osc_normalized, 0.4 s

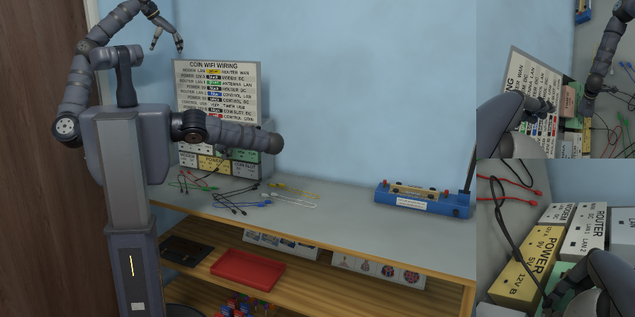R 594 -336 899, 61 -35 -71, 51 86 1, 0, tips 16 36 124, 16 57 126, 7 45 63, -10 43 56, -22 42 50. L 423 -93 1451, 15 16 -97, -13 98 14, 96, tips 15 12 123, 21 -106 124, 4 -106 125, -13 -107 122, -28 -104 102. Base. Camera -1350 -373 1599, 94 -1 -35, -2 -100 -3

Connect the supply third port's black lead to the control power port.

[0.000, 0.000, 0.000, 0.000, 0.000, 0.000, 0.91, -0.021, -0.183, 0.064, -0.035, 0.196, 0.084, 0.000, 0.000, 0.000, 0.000, 0.000, 0.000, 0.000, 0.000, 0.000, 0.000, 0.000, 0.000, 0.000, 0.000, 0.000, -1.00, 0.000, 0.000, 0.000, 0.000, 0.000, 0.000, 0.000, 0.000, 0.000, 0.000, 0.000, 0.000, 0.000, 0.000, 0.000, 0.000, 0.000, 0.000]
